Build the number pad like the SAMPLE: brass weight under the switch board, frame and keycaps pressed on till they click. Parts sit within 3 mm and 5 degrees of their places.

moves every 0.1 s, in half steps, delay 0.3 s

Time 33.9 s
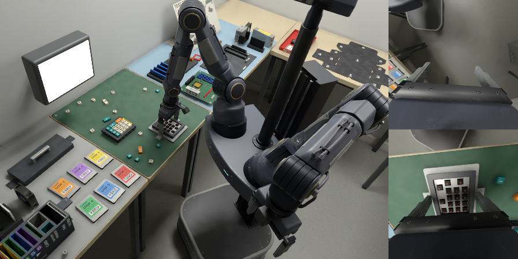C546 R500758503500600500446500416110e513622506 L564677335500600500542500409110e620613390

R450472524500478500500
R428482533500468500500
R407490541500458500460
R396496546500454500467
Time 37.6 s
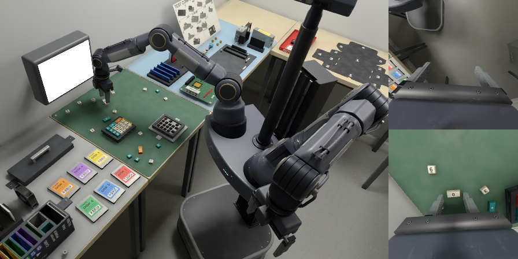C546 R419758539500600500564500423048e487659530 L564677336500600500542500409110e620613390

R503508499500500500483
hold
hold
R500498500
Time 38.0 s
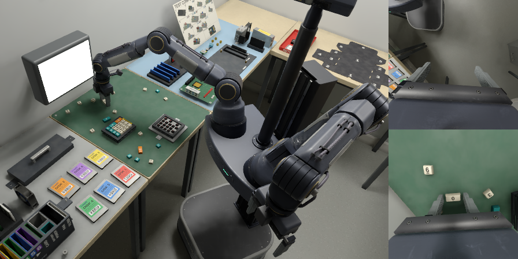C546 R419763539500600500565500424048e485663530 L564677336500600500542500409110e620613390

hold
hold
R502496501
R502486501
R504470499
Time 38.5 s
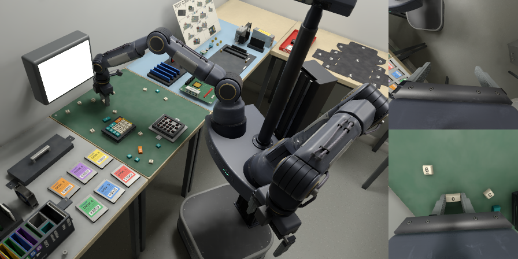C546 R419763539500600501564500423036e485663530 L564677336500600500542500409110e620613390

R515446494500492500500
R530432487500482500500
R556440472500468500500
R581458459501452498500
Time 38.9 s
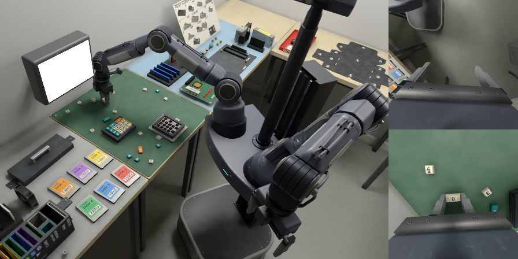C546 R419761539500600501564500423036e486661530 L564677336500600500542500409110e620613390

R601478449501438498500
R611492444500432500500
R621498441498428499500
R623498439499426497500
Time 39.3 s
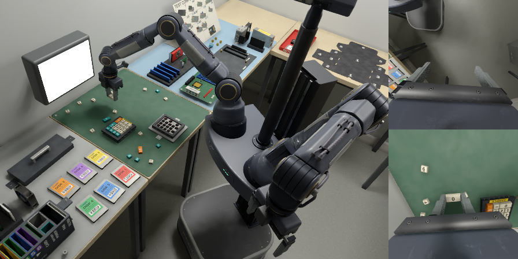C546 R430749534500600501580501440036e495646530 L564677336500600500542500409110e620613390

R623500439501426498500
R621500439501426498500
R619500440499428497500
R621500439499426497500
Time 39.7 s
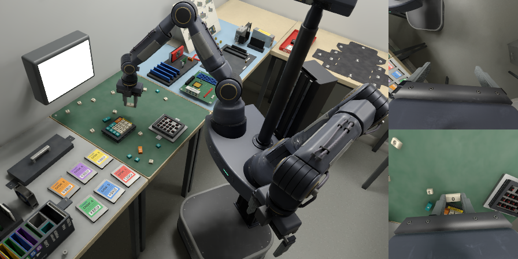C546 R456748519499600501600501494036e507633530 L564677336500600500542500409110e620613390

R621500441501426498500
R621500441501428498500
R610502448499436497500
R590504456498446499500
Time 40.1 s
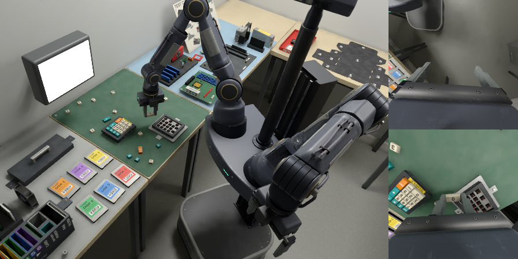C546 R481748506500600501589500546036e517625529 L564677336500600500542500409110e620613390

R565506469500460500500
R542508480500474500500
R520510492
R507510498
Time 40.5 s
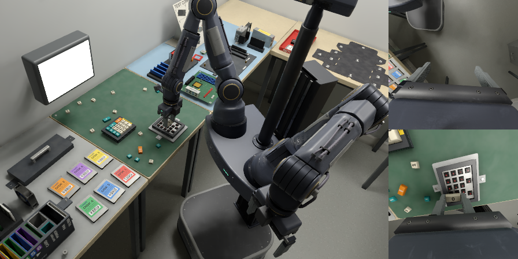C546 R500748496500600501563500578036e522621526 L564677335500600500542500409110e620613390

R502506501501500498500
hold
hold
hold
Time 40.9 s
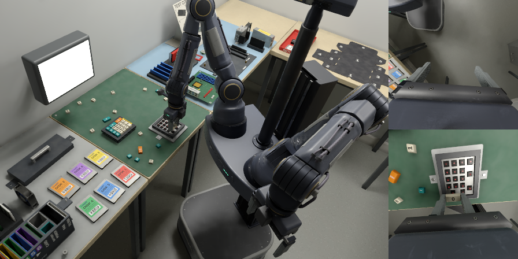C546 R505750493500600501554500584036e520621524 L564677335500600500542500409110e620613390

hold
hold
R501500504
hold
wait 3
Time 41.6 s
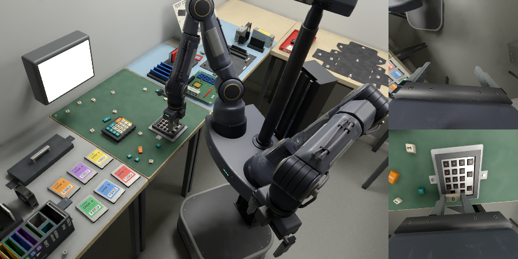C546 R505751494500600501554499584036e520622524 L564677335500600500542500409110e620613390

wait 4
R500508500499500502500
R501516498497500501500
R503518499e478512497
R502516501e480512498
R502512501
R502506501500500500510
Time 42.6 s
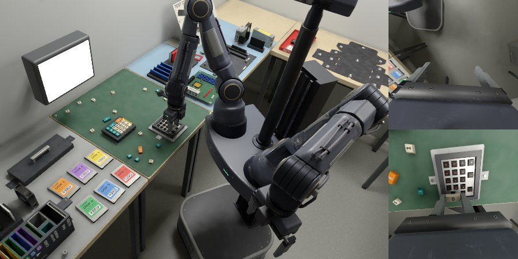C546 R505753494500600500554500584036e518622523 L564677335500600500542500409110e620613390

R502500501500500500505
hold
hold
hold
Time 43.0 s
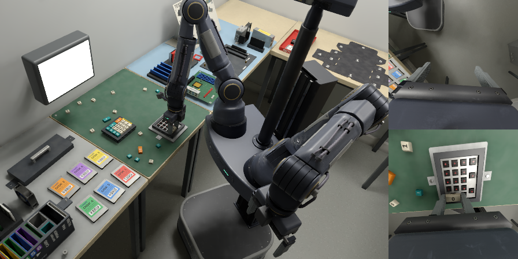C546 R505755493500600500553500585036e514624522 L564677335500600500542500409110e620613390

hold
hold
R499490502
R499480502
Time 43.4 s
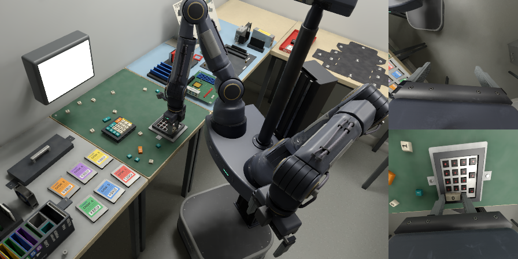C546 R505755493500600500554500584041e514624522 L564677335500600500542500409110e620613390

R502482501
R503492499
hold
hold
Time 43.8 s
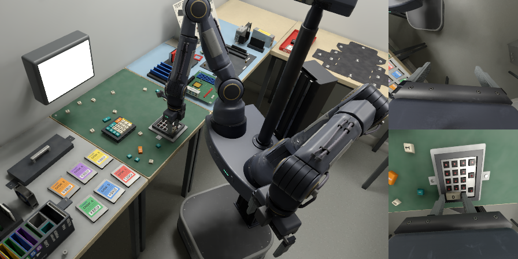C546 R505753494500600500554500584041e517623524 L564677335500600500542500409110e620613390

hold
R502498501500500500466
R502500501
R501504503
R503510503
R501516503501500503500
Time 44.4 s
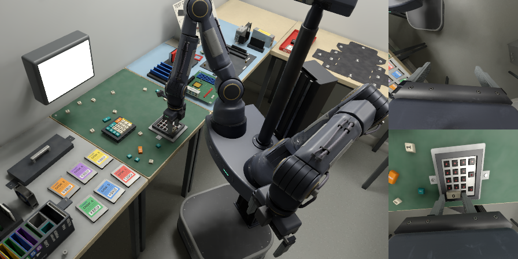C546 R505752493500600500554500584041e518623524 L564677335500600500542500409110e620613390

R502518501
R500516500
hold
hold
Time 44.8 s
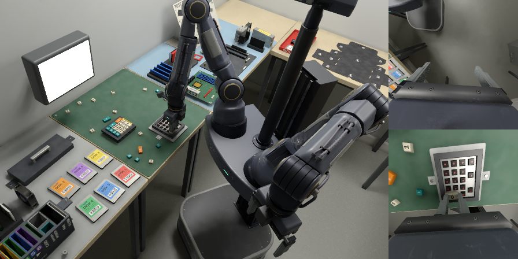C546 R505754494499600501554500584012e516623523 L564677335500600500542500409110e620613390

hold
R499498502
R498482499499500497523
R492472491
R484472478500498500500
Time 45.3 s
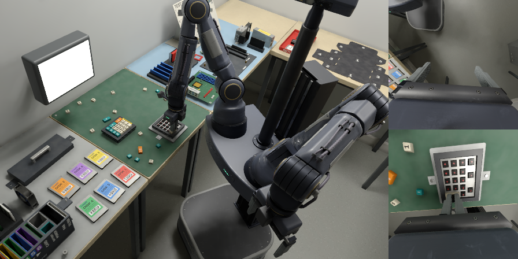C546 R505754494499600501553500585007e516623522 L564677335500600500542500409110e620613390

R464480457499496502500
R443488435500494500500
R430494418500494500500
R422496405500494500500
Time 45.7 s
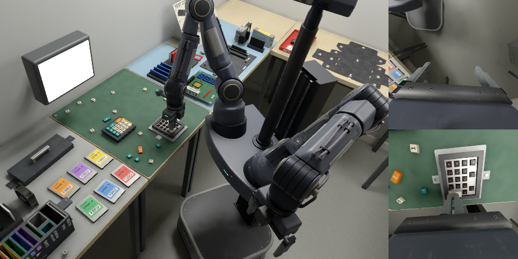C546 R503750491500600501553500585012e519622524 L564677335500600500542500409110e620613390

R420498404500492500500
R420500404497492501500
R426506412497492501500
R436514424
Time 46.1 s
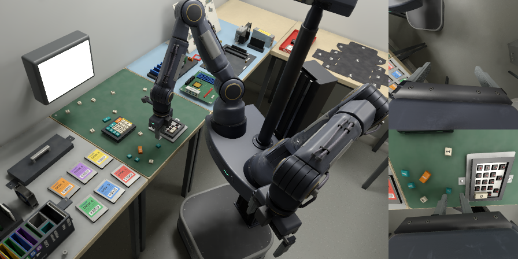C546 R489748475500600501549499587030e509627517 L564677335500600500542500409110e620613390

R454528447499496502500
R473538468
R488532486
R497518497
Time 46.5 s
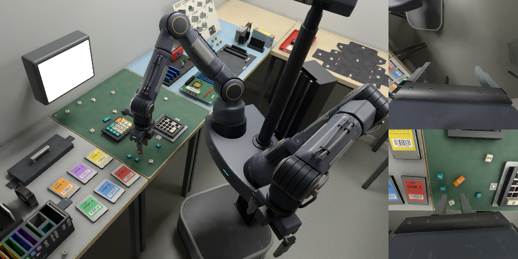C546 R473750457500600500545500589030e497636507 L564677335500600500542500409110e620613390

hold
hold
R501498503
hold
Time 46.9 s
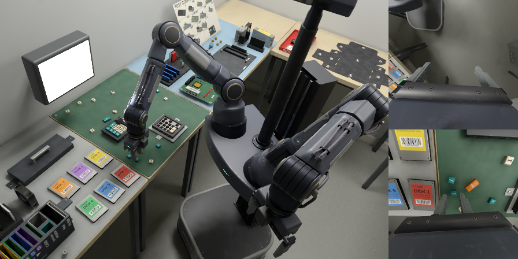C546 R469756452500600500544500590030e492641502 L564677335500600500542500409110e620613390

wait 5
R502512501501500498500
R502524501
R502530501
R502526501
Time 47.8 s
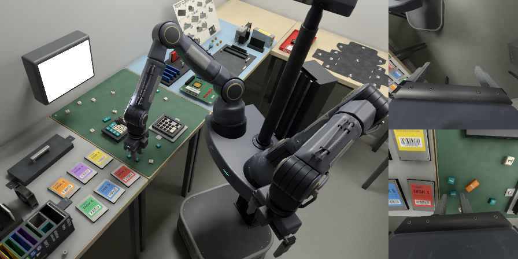C546 R469756452499600500544500590030e492641502 L564677335500600500542500409110e620613390

R501516503
R501508503500500500483
hold
hold
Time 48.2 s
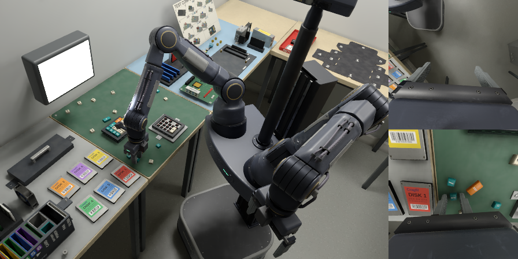C546 R469762452500600500544499590030e490645500 L564677335500600500542500409110e620613390

hold
R502500501
hold
R502498501500500500495
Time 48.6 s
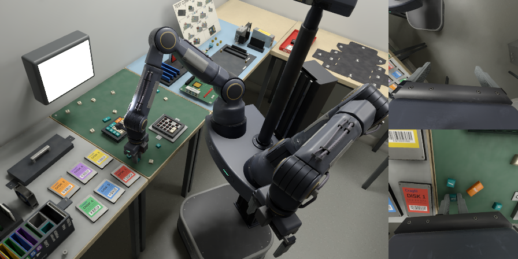C546 R469763452500600500544499590017e490645500 L564677335500600500542500409110e620613390

R502486501
R501470503500502500500
R504450508500512500500
R505436516500526500500
R510442527500548500500
R517460539500572500500
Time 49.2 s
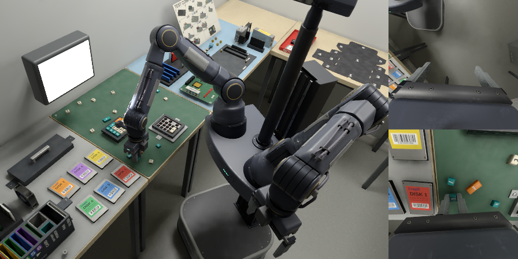C546 R469759452500600501545499589017e491644501 L564677335500600500542500409110e620613390

R519478551500594500500
R521492557500604500500
R522500560500608500500
R522500560500612500500
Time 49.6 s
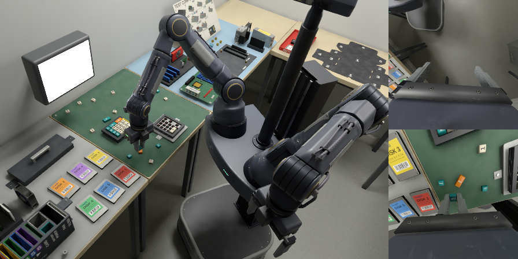C546 R472749459500600500577500563017e498635505 L564677335500600500542500409110e620613390

R521498559500610500500
R522498562500614500500
R524500563500614500500
R524500561500612500500
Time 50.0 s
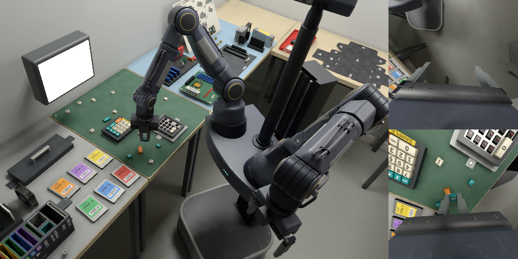C546 R476748469500600500600500500017e506628507 L564677335500600500542500409110e620613390

R522498560500610500500
R522498560501612498500
R522500560501612498500
R522500560502610501500
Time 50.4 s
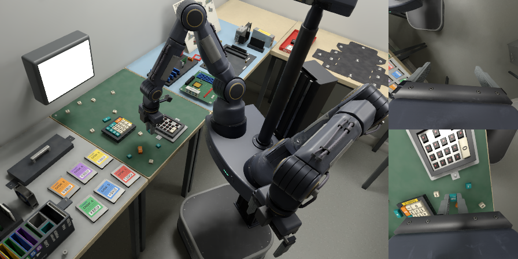C546 R480748482500600500568500427017e512623509 L564677335500600500542500409110e620613390

R520500553502598501500
R519502546500588500500
R512506533500562500500
R508508521502538501500
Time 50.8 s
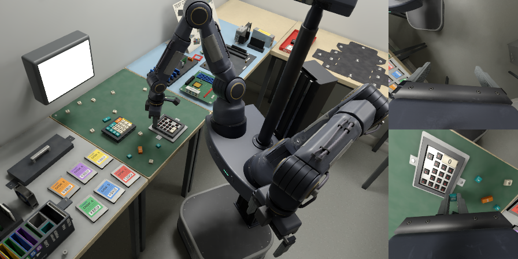C546 R486748496500600500485500401017e517620509 L564677335500600500542500409110e620613390

R505510510502518501500
R503508503500506500500
hold
hold
